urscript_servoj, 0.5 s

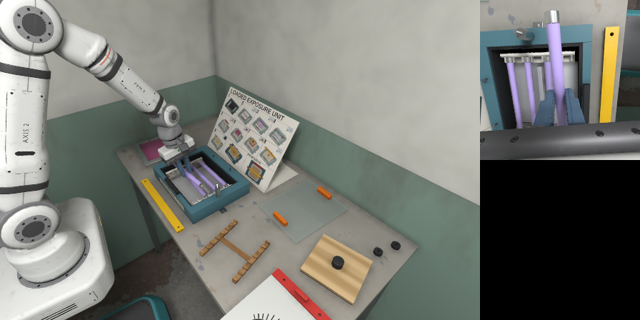R joints -19 19 127 -14 29 -68, 473 117 143, 14 -7 -99, -98 -16 -12, 15. Torso joints 531. Base. Camera 273 -589 735, 40 68 -61, 86 -52 -1
servoj([-0.3349, 0.3289, 2.2133, -0.2386, 0.5056, -1.1885])
rq_move(221)
set_torso([0.531])
set_base([0.000, 0.000, 0.0000])

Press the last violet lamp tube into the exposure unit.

servoj([-0.3995, 0.3747, 2.1040, 0.0045, 0.6637, -1.2920])
rq_move(255)
